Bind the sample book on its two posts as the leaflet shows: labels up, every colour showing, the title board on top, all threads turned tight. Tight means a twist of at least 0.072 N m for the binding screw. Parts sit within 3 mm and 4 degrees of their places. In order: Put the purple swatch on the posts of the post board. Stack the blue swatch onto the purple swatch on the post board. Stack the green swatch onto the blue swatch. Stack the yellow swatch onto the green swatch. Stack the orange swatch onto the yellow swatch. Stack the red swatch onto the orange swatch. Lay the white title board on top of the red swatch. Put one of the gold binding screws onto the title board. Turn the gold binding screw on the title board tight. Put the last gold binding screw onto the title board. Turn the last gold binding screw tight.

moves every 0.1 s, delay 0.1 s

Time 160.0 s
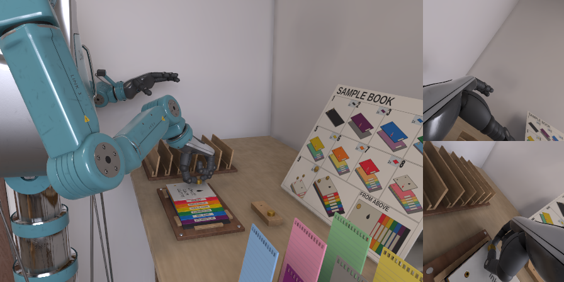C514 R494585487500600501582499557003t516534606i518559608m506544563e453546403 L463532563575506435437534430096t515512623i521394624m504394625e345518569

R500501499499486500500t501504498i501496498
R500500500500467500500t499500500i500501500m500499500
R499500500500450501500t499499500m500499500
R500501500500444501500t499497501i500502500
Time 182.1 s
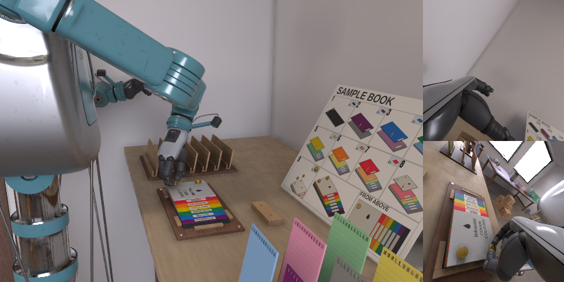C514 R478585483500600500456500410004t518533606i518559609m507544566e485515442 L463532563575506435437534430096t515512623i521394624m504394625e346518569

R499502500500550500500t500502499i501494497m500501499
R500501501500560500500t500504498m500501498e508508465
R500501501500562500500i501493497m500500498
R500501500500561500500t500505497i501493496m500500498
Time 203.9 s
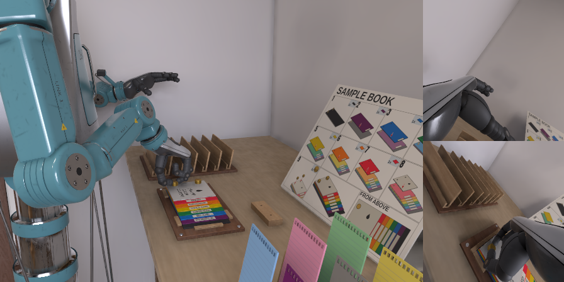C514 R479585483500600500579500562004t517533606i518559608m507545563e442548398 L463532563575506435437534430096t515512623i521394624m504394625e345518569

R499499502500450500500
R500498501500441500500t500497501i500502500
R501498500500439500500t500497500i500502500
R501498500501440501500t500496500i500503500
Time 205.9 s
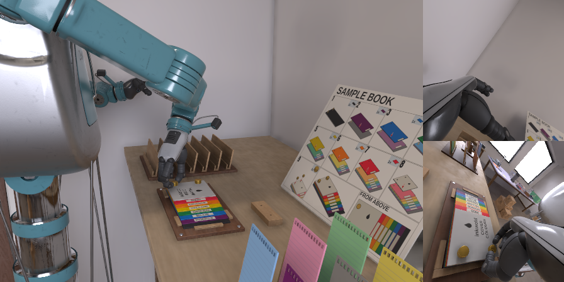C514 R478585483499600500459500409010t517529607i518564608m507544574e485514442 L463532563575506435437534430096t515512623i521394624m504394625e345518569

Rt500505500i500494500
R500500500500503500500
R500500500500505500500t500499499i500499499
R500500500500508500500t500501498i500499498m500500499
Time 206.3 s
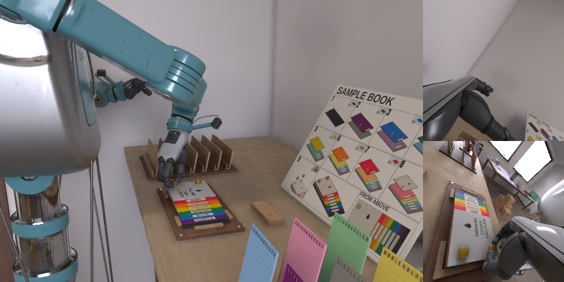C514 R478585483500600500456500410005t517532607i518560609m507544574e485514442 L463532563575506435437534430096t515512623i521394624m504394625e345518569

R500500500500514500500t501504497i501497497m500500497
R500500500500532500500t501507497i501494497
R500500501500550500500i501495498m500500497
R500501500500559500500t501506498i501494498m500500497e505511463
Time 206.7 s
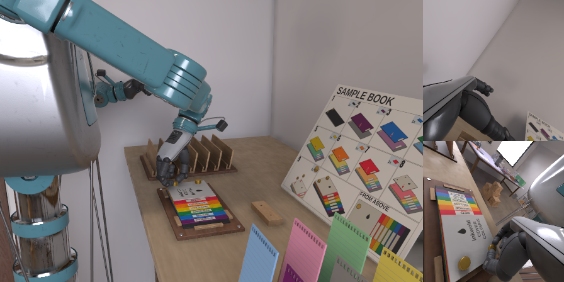C514 R478585484500600500428500430004t518532606i518559607m507544572e486516439 L463532563575506435437534430096t515512623i521394624m504394625e345518569

R501501500501561500500m500500497
R501501500500561500500t500506497m500500497
R501501500500560501500i501493497m500500497
R501501499501560501500
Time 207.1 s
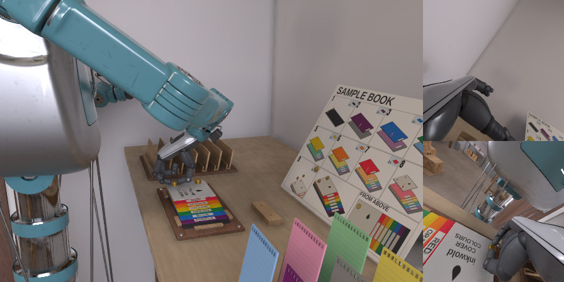C514 R479585484500600500401501511004t518533606i518559607m507544568e487521422 L463532563575506434437534430096t515512623i521394624m504394625e345518569

R501501499501561500500m500500497e487511443
R501501499500561500500
R501501499500560500500m500500497
R501501499501559500500
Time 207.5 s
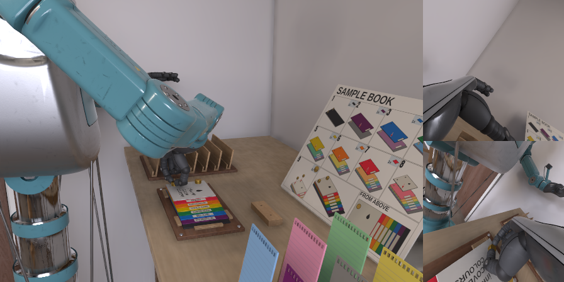C514 R479585484500600499446501584004t518533606i518559607m507544565e482526399 L463532563575506434437534430096t515512623i521394624m504394625e345518569

R500501499501558500500e460524475
R500501499501558500500m500501499
R500501499500560499500
R500501499500561499500
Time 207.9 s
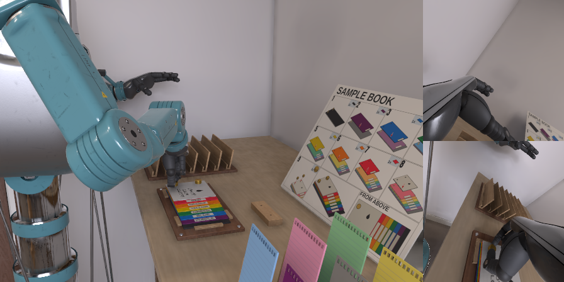C514 R479585483499600500527501596004t518533606i518559607m507544563e466535389 L463532563575506434437534430096t515512623i521394624m504394625e345518569

R500501499500559499500
R500501499500539499500
R500501499500516499500
hold
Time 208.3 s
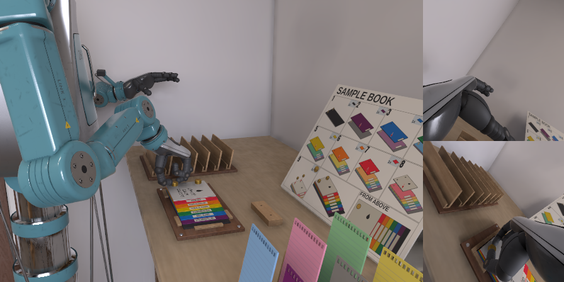C514 R479585483500600500582500558004t518533606i518559607m507545563e444547397 L463532563575506435437534430096t515512623i521394624m504394625e346518569

hold
R500501500499494500500t500505498i501494498
R500501500499486500500t500502499i500498499
R500500501500467500500t500499500i500501500
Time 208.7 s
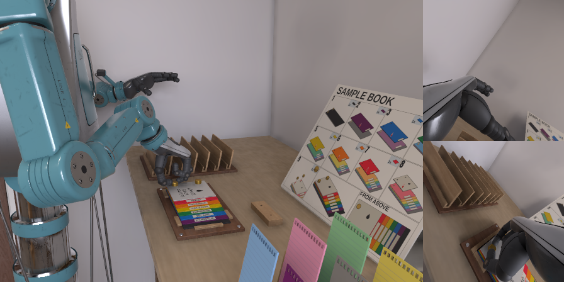C514 R479585483500600500579500561004t518533606i518559608m507545563e444547397 L463532563575506435437534430096t515512623i521394624m504394625e345518569

R500500501500449500500
R500499501500440500500t500497501i500502500
R500498501500438500500t500497501i500503500
R500497501501439501500t500497500
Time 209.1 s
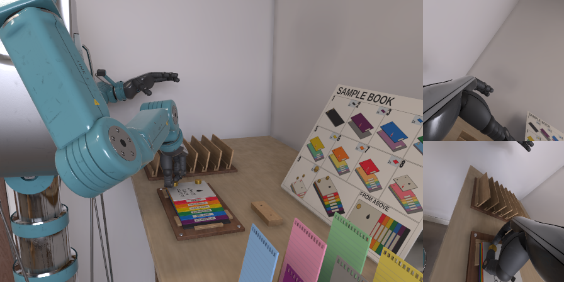C514 R479585483501600499518501598007t518531607i518561608m507545563e462538389 L463532563575506435437534430096t515512623i521394624m504394625e345518569

R501498501501441501500i500503500m500499503
R501499501500441501500i499502500m500499507
R499499501500439501500m500498507
R498498501501438501500m500499507
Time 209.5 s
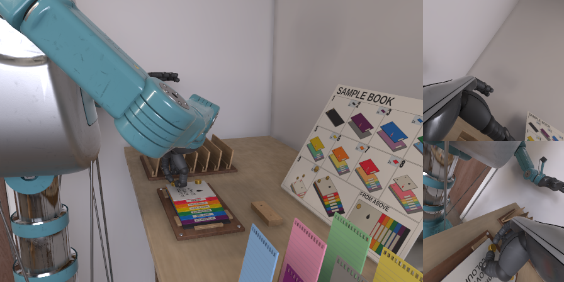C514 R479585483501600499437501578010t518529606i518564608m507544567e482525396 L463532563575506435437534430096t515512623i521394624m504394625e346518569

R498498501501437501500t499500500m499500505
R499499501500437501500
R499499501499438500500
R498499500499438500500
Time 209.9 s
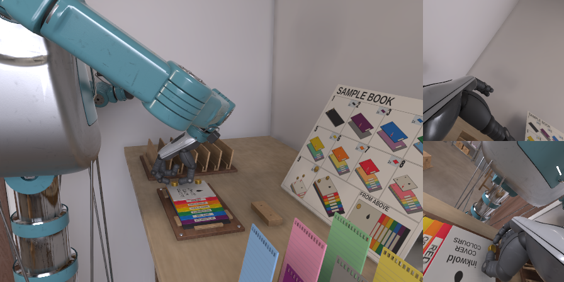C514 R479585484500600501400500499010t517529606i517565608m506543573e488520418 L463532563575506435437534430096t515512623i521394624m504394625e345518569

R499500500500438500500m500500501
R500501500500438499500
R500502499499440499500
R500501499499460500500
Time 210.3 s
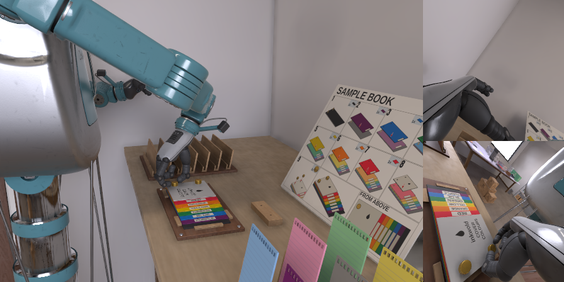C514 R478585483500600501438501422010t517529606i517565608m506543574e486515438 L463532563575506435437534430096t515512623i521394624m504394625e345518569

R500500500499484500500
hold
hold
Rt500502500i500498500
R499500501500501500500t500505500i500495500
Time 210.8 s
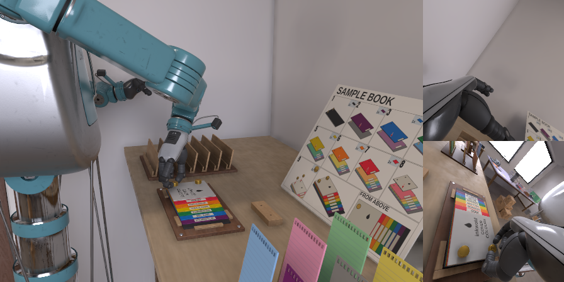C514 R478585483500600500459500409010t517529606i517565608m506543574e485514442 L463532563575506435437534430096t515512623i521394624m504394625e345518569

R499500500500503500500e502497500
R500500500500504500500i501495500
R500500500500508500500t500498500i500499500
R500500500500515500500t501500499i501498499m500501499
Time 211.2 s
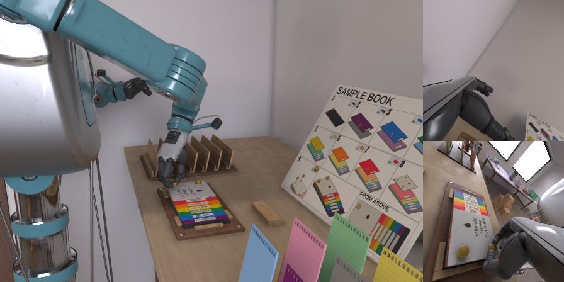C514 R478585483500600500456500410005t517532607i518561608m506543574e486513443 L463532563575506435437534430096t515512623i521394624m504394625e345518569

R500500500500532500500t501503498i501496497m500500497
R500501501501550500500t501506497i501494496
R501501501501558500500m500500497
R501500500500560500500t501506498i501494498m500500497e505511455
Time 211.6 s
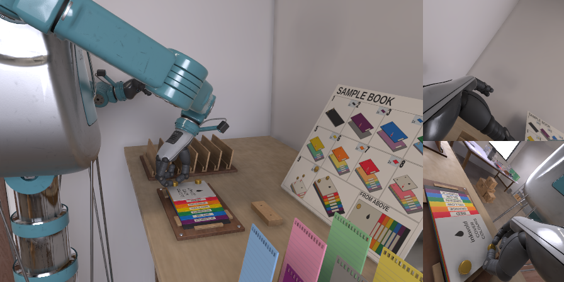C514 R478585484500600500421500439004t518533606i519559607m506543572e486516436 L463532563575506435437534430096t515512623i521394624m504394625e345518569

R501500500500560500500m500500497
R501500500500560501500m500500497
R501501499501561501500t501506497m500500497
R501501499501560500500
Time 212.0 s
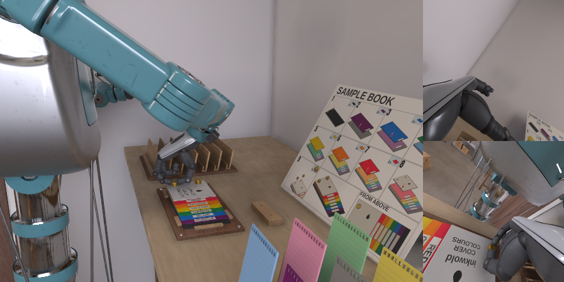C514 R479585484500600500402500522003t518533606i519559607m506543568e487521416 L463532563575506434437534430096t515512623i521394624m504394625e345518569

R501501499500559500500m500500497
R500501499500558500500
R499501499501557500500e466520464
R499501499501557500500m500501498
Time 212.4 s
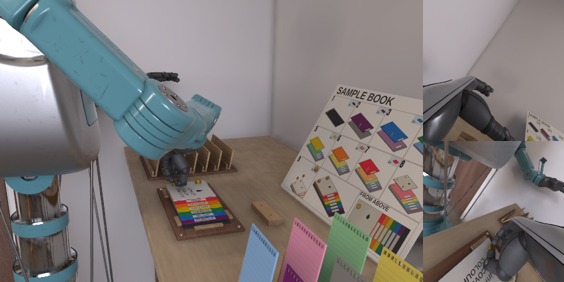C514 R479585484500600499454501589003t518533606i519559607m506543565e480526395 L463532563575506434437534430096t515512623i521394624m504394625e345518569

R499501499501558500500e448534488
R499501499500559499500
R499501500500561499500
R499501500500560499500
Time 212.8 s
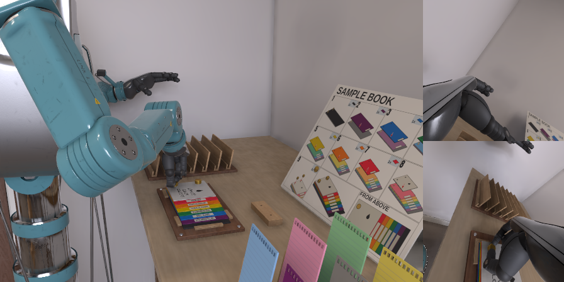C514 R480585483499600500536501593003t518533606i519559608m506544563e460539389 L463532563575506434437534430096t515512623i521394624m504394625e345518569

R499500499500541499500
R499500500500518499500
hold
hold
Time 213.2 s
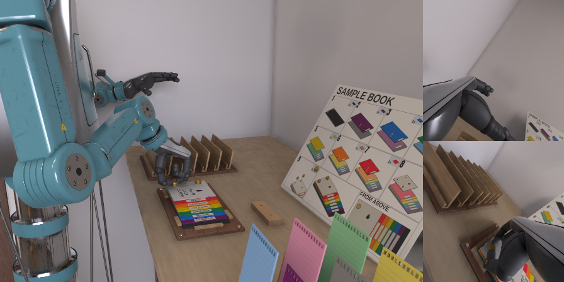C514 R479585483500600501582500557003t518533606i519559608m506544563e442548398 L463532563575506435437534430096t515512623i521394624m504394625e345518569

R500501500499494500500t501505498m500501500
R500501500499485500500t500502499i500497499
R500500501500467500500t500499500i500501500m500499500
R500499501500449500500m500499500
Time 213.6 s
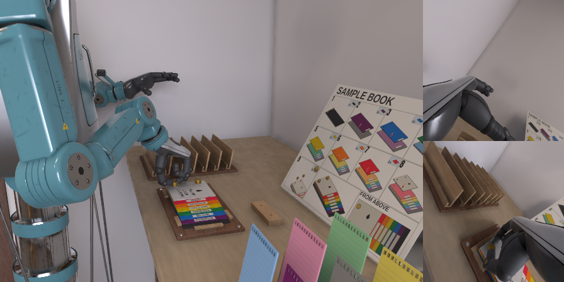C514 R479585483500600500577500564004t518533606i519559608m506545563e444547396 L463532563575506435437534430096t515512623i521394624m504394625e345518569

R500498501500440500500t500497501i500502500
R500498500500439500500t500497501i500502500
R500498500500440501500t500497500i500503500
R501499501500441501500
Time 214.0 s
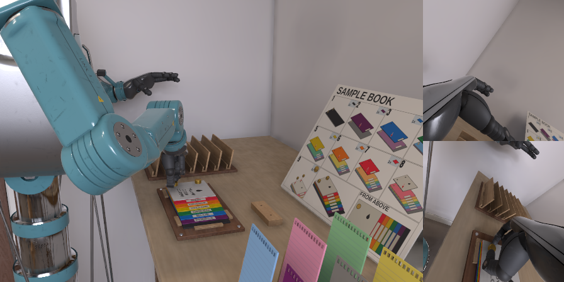C514 R479585483501600499507501600007t518531607i519562608m506544563e467535389 L463532563575506435437534430096t515512623i521394624m504394625e345518569

R501499501501441501500m500500501
R499499501501439502500i499501500m500499505
R498498501500438501500m500499507
R498498502500438501500m500500508
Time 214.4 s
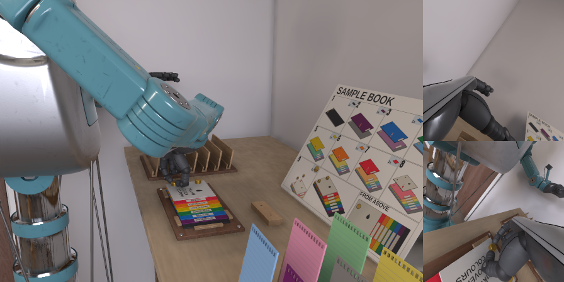C514 R479585483501600500429500570010t518529606i518564608m506544564e483525401 L463532563575506435437534430096t515512623i521394624m504394625e345518569

R498499501500438500500m500500506
R499500500499438500500m500500504
R499500500499438500500
R499500500499438500500m500501502
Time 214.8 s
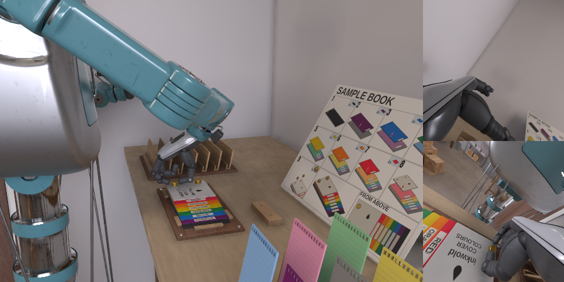C514 R479585483500600501401500488010t518529606i518565608m506543573e488520424 L463532563575506435437534430096t515512623i521394624m504394625e345518569

R499501500499438499500
R500502499499441499500e495487532
R500501499499460499500
R500500500
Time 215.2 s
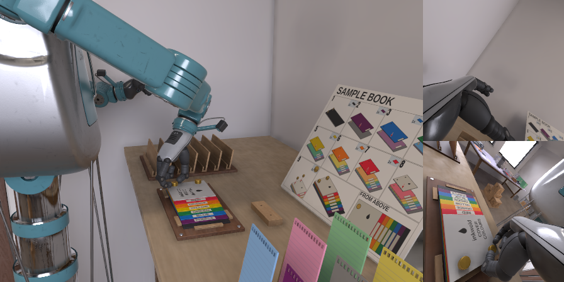C514 R478586483499600500446500416010t518529606i518565608m506544574e486515441 L463532563575506435437534430096t515512623i521394624m504394625e345518569

R500500500500497500500
hold
hold
Rt499502500i500497499
R500500500500501500500t500505501i501495500
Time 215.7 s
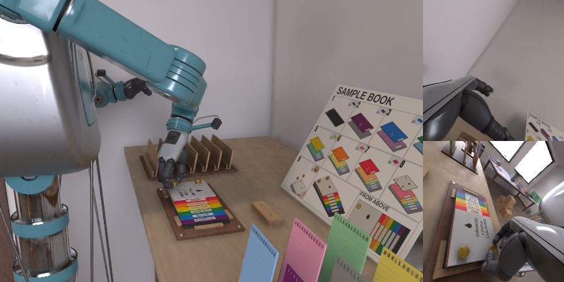C514 R478585483500600500459500409010t518529606i518565608m506544574e485514442 L463532563575506435437534430096t515512623i521394624m504394625e346518569

R500500500500503500500t500505500i501495500
R500500500500505500500t500499500i501495500
R499500500500508500500t500499499i500499499
R499500500500514500500t500502498i500498498m500500498
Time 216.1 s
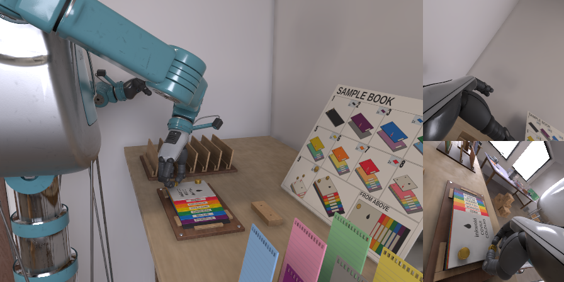C514 R478585483500600500454500411005t518531607i519559608m506544574e485514442 L463532563575506435437534430096t515512623i521394624m504394625e345518569

R500500500500532500500t500506497i500497497m500500497
R501501500500550500500t501507497i501495497m500500497
R501501500500559500500i501494498m500500497
R501500500500560500500t501506498m500500497e505512455
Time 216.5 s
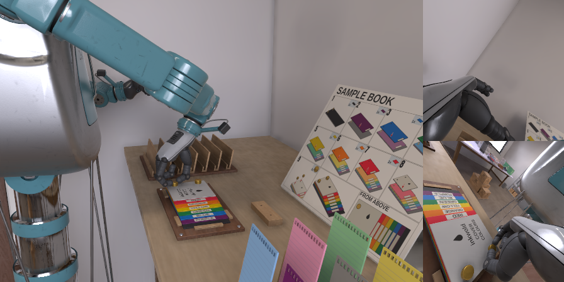C514 R478585484500600500415500447004t517533606i518559607m506544572e486517436 L463532563575506435437534430096t515512623i521394624m504394625e345518569

R501501500500561500500m500500497
R501501500501561500500m500500497
R502501499501561500500m500500497
R502501499501561501500e486510444
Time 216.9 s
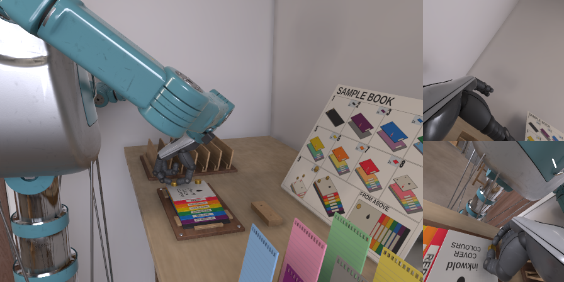C514 R479585484501600500405501532004t518533606i518559607m506544568e486522416 L463532563575506434437534430096t515512623i521394624m504394625e345518569

R502501499501560501500m500500497
R501501499501558500500
R500501499501557500500e465522465
R500501499501557500500i501493497m500501498e453531476
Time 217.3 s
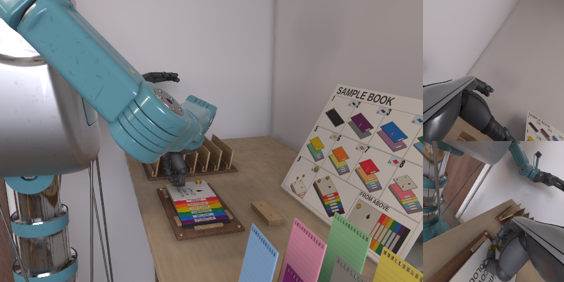C514 R479585484500600499463501593004t518533606i518559607m506544565e480526395 L463532563575506434437534430096t515512623i521394624m504394625e346518569

R500501498500559500500
R500501499500560499500
R500501499500561499500
R500501498500560499500
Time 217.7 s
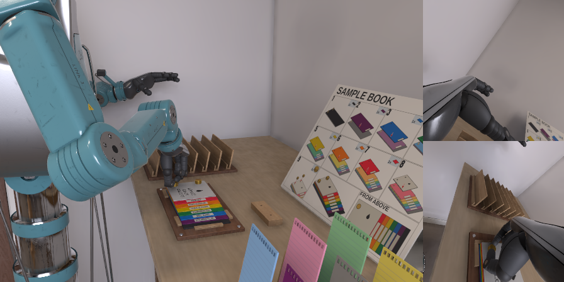C514 R479585483500600500546501589004t518533606i518559607m506545563e459540390 L463532563575506434437534430096t515512623i521394624m504394625e345518569

R500501498500542499500
R500501499500518499500
hold
hold
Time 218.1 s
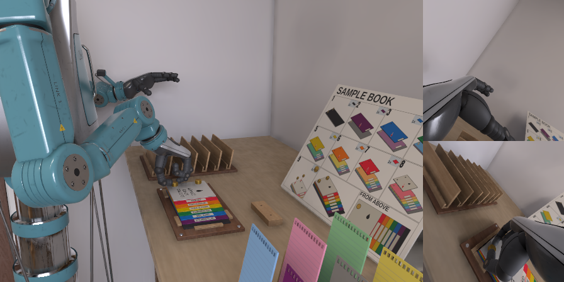C514 R479585483500600500582500557004t517533606i518559608m506545563e441548398 L463532563575506435437534430096t515512623i521394624m504394625e345518569

R500501499500495500500i501494497
R501501499500487500500t500502499i500497499
R501500500500473500500t500499500i500501500
R500499501500461500500
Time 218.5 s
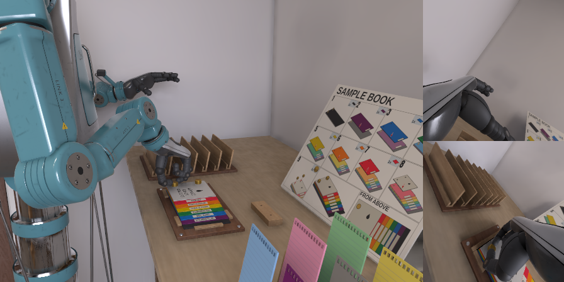C514 R479585483500600500574500568004t518533606i518559608m506545563e443547397 L463532563575506435437534430096t515512623i521394624m504394625e345518569

R500499501500456500500t499497501i500502500
R500500501500454500500t499497500i499503500
R500500501500454500500t499497500i499503500
R501500500501457500500i500503500m500499502
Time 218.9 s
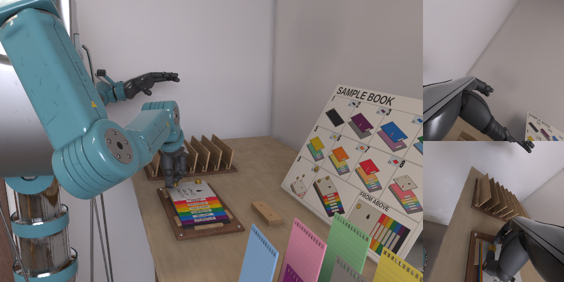C514 R479585483501600499519501598009t517530607i518562608m506545563e461539389 L463532563575506435437534430096t515512623i521394624m504394625e345518569

R501500500501472501500i500502500m500499505
Rm500498507
Rm500499507
R500499501m500500506
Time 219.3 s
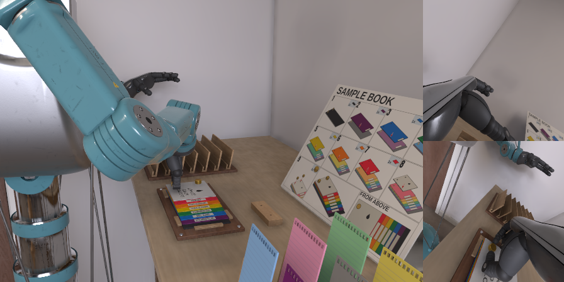C514 R479586483500600500487500599010t517529607i518564608m506543569e472531390 L463532563575506435437534430096t515512623i521394624m504394625e345518569

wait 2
Rm500500501
Rm500500501
Rt501503500i500497500
R499500499t501505500i501495500
R499500499500501500500
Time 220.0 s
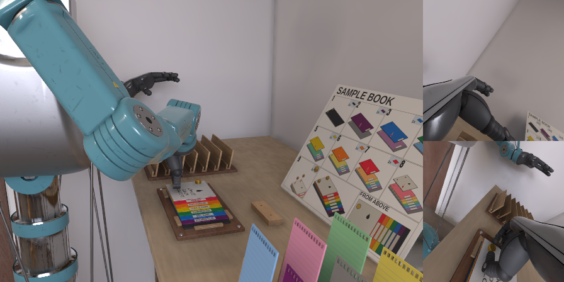C514 R480585483500600500487500599010t517529607i518564608m506543574e472531390 L463532563575506435437534430096t515512623i521394624m504394625e345518569

R499500499500503500500i500495500
R500500500500504500500t500501500i499500500
R500500500500508500500t500501498i500496498m500500499
R500501499500514500500t501505496i502493495m500500497
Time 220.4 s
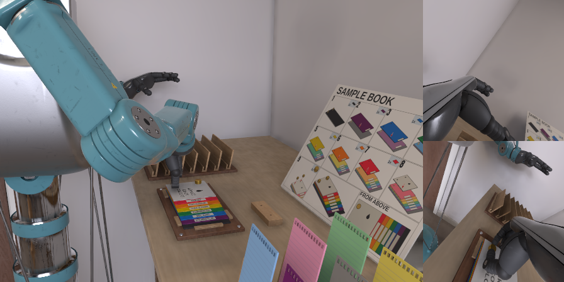C514 R479585483500600500490500599004t518533607i518560609m506543574e471532389 L463532563575506435437534430096t515512623i521394624m504394625e345518569

R500501499500525500500t501508495i502490494
R500500499500536500500t501508496i502490494m500500497
R500500499500542500500t501509496i502489494m500500497
R501500498500544499500t501511495i502487494m500500497
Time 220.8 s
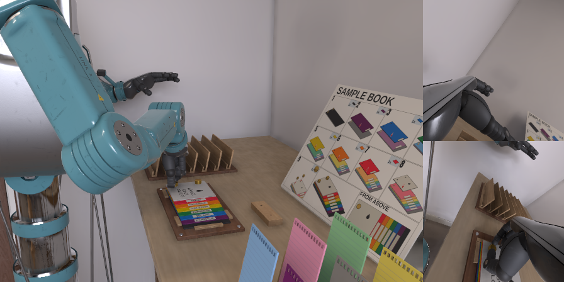C514 R479585483500600500524500597003t517533605i518560607m506543571e462537388 L463532563575506435437534430096t515512623i521394624m504394625e345518569

R501500498500545499500t502511495m500500497
R501500498500542499500m500500497
R500501498499527500500
Rm500500497
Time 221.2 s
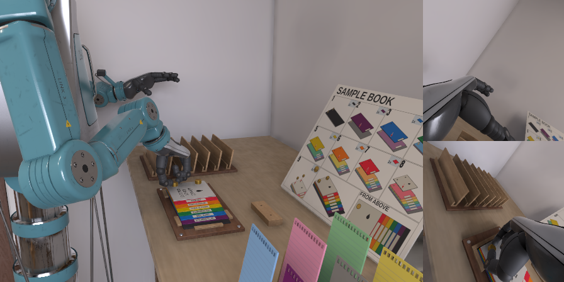C514 R479585483500600501577499564003t517533606i518559608m506544567e444547396 L463532563575506435437534430096t515512623i521394624m504394625e345518569

hold
hold
R500500500500500500500m500501498
hold
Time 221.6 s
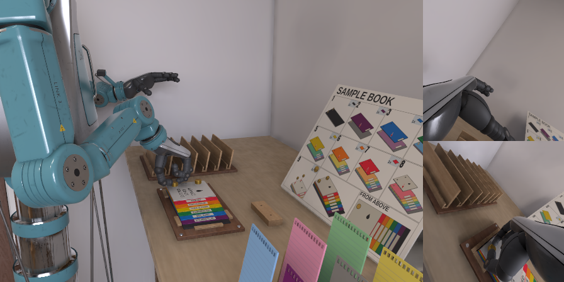C514 R479585483500600500582500557003t517533606i518559608m506544564e441548399 L463532563575506435437534430096t515512623i521394624m504394625e345518569

hold
hold
R500501499500494500500t501507497i501492496
R500501499500486500500t500501499i500499499
R500500499500473500500t500499500i500501500
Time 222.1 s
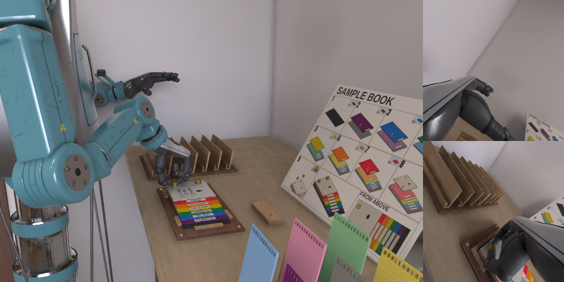C514 R479585483500600500579500562003t517533606i518559608m506545563e442548398 L463532563575506435437534430096t515512623i521394624m504394625e345518569

R500500500500460500500t500498500i500502500
R500499500500453500500t500497501i500502500
R500498500500452501500t499496500i499502500
R500499501500452501500i499503500
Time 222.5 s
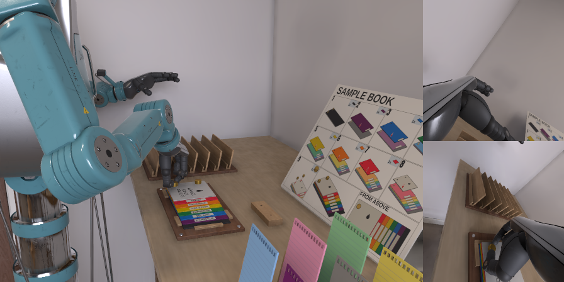C514 R479585483501600500532500595007t517531607i518562609m506545563e457541390 L463532563575506435437534430096t515512623i521394624m504394625e345518569

R500500501500452501500
R500501501501452501500i500503499m500499503
R500501501501455501500t501500500i500501499m500499507
R500500501501471501500m500499509
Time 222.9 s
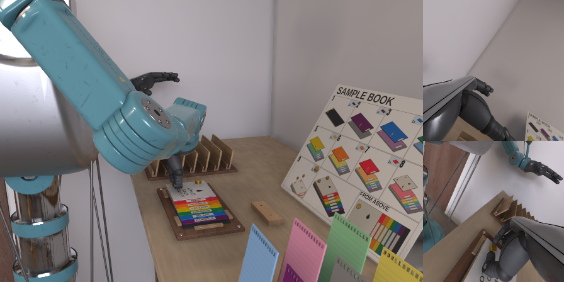C514 R479586483501600500465500594011t517529606i517565608m506544564e475529391 L463532563575506435437534430096t515512623i521394624m504394625e345518569

R500499501
Rm500500505
R500500500500500500500
hold
hold
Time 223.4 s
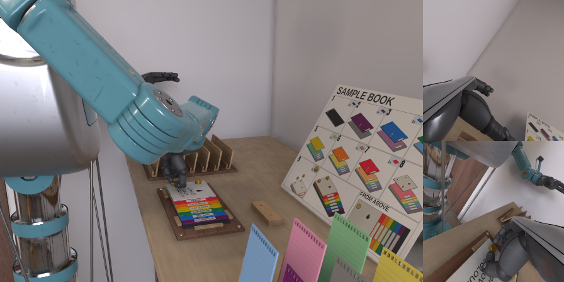C514 R479585483500600501449500586010t517529606i517565608m506543574e479527395 L463532563575506435437534430096t515512623i521394624m504394625e345518569

Rt500505500i500495500
R500500499500501500500
R500500499500502500500i501495500
R500500500500504500500i501495500
R501500500500508500500i500500499
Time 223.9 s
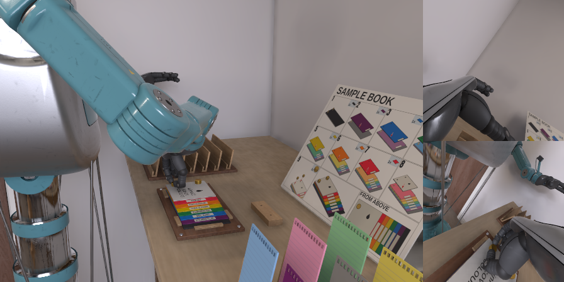C514 R479585483500600500450500587004t517533606i518561608m506543574e479527395 L463532563575506435437534430096t515512623i521394624m504394625e345518569

R501500500500514500500t500499499i500498498
R501500499500527500500t501504497i501494496m500500498
R500500499500539500500t501508496i502489495m500500497
R500500498500545500500t501509495i502488494m500500497
